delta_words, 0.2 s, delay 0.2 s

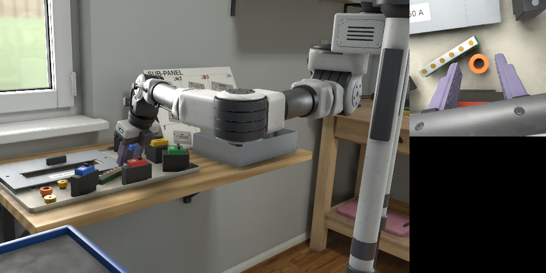R -195 348 1104, -30 92 27, 67 -1 74, 44. Base. Camera 407, 1 24 97, 100 -4 0

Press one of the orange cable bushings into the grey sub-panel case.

R down 25 away 1 tipaway 0 close 40 B500500500
